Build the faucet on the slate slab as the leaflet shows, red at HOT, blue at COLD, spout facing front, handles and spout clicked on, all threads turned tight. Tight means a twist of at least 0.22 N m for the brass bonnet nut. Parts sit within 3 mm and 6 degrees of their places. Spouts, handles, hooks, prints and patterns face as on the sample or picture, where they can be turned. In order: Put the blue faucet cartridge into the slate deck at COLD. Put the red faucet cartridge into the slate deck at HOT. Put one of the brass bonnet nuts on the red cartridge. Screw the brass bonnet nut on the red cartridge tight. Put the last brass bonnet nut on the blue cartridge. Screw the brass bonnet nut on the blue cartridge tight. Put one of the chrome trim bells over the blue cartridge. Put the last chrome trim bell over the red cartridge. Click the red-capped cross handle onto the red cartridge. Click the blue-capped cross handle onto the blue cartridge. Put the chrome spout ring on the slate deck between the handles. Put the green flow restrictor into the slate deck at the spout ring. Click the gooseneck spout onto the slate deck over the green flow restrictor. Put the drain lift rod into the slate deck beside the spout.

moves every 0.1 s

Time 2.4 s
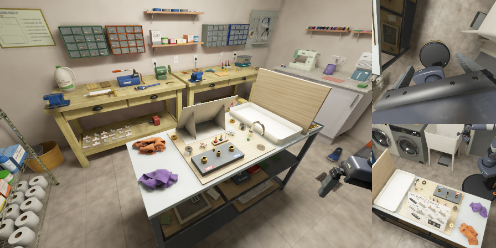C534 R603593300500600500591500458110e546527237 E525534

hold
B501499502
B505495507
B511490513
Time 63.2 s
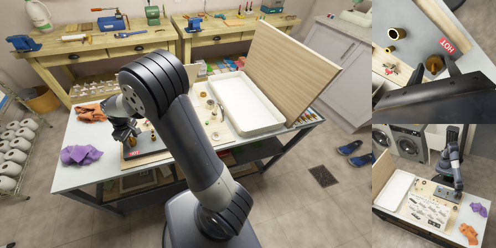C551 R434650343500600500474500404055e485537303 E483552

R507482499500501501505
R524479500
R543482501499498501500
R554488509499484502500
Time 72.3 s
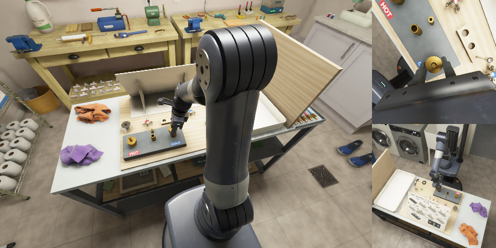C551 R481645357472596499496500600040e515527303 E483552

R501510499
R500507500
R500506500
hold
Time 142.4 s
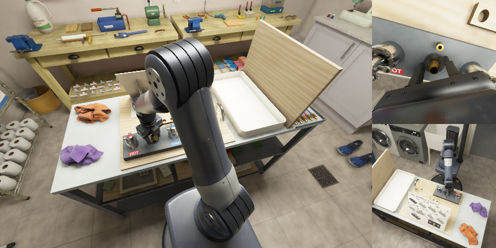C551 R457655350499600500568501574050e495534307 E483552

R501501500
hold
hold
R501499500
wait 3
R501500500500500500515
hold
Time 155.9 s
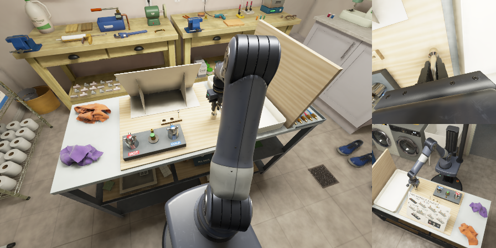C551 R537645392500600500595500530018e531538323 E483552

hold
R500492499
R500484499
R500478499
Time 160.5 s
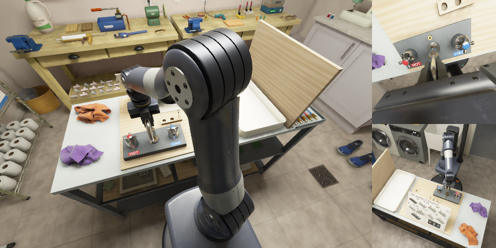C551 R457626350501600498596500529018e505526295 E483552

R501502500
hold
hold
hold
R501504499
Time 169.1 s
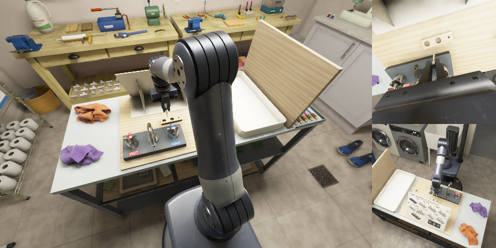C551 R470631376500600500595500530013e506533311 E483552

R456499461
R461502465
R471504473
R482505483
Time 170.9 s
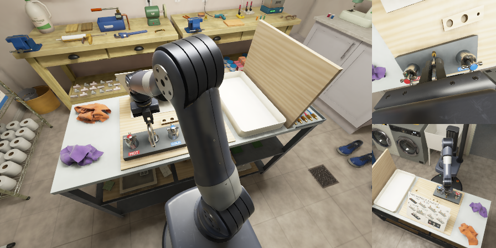C551 R454636361499600501595500530013e499532305 E483552

R501504500
R501505500
R501505499
R501505499
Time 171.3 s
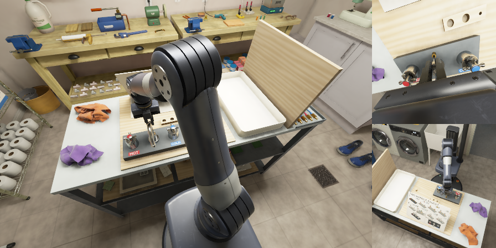C551 R454639361499600501595501530013e498533306 E483552

R501504500
R501504500
R501504499
R501503499
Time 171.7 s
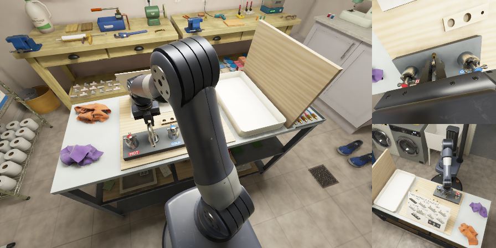C551 R454641361499600501595501530013e497533307 E483552

hold
hold
R501499500500500500515
hold
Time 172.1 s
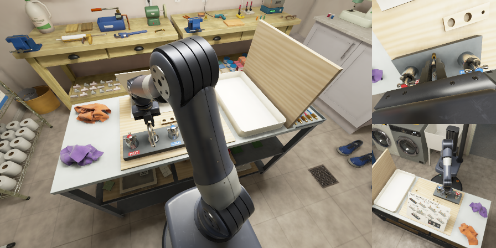C551 R454641361499600501595500530013e497533307 E483552

hold
hold
R501498499
R501489499
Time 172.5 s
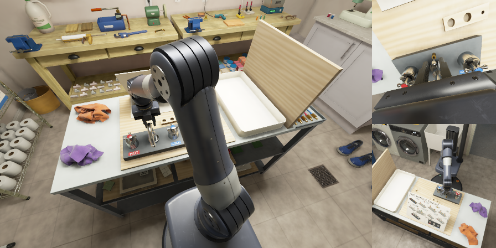C551 R454641361499600501595500530028e497533307 E483552

R501477500
R500461500
R501448500500500500532
R501443499
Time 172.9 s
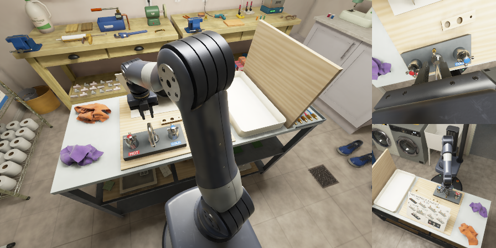C551 R454623361499600501595500530032e502529301 E483552

R501446499
R501458499
R501472500
R501486500
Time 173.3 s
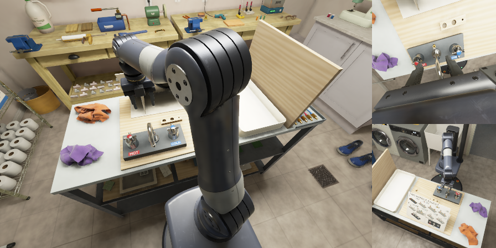C551 R454607361499600501595500530060e505527296 E483552

hold
hold
hold
hold
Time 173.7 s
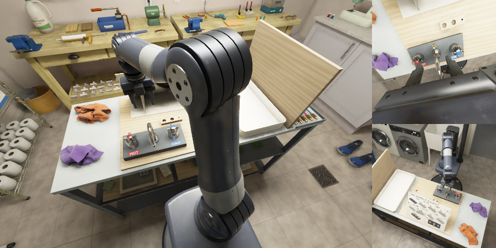C551 R454606361499600501595500530060e505527296 E483552

hold
R501500500
hold
R501500500
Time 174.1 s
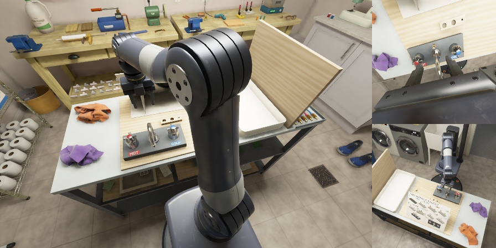C551 R454607361499600501595500530060e505527296 E483552

hold
hold
hold
hold
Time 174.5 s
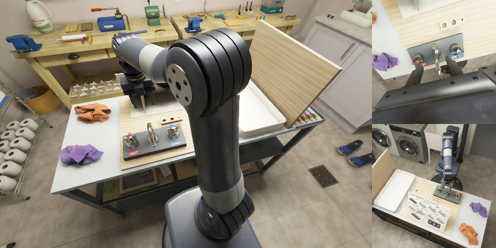C551 R454607361499600501595500530060e505527296 E483552

done
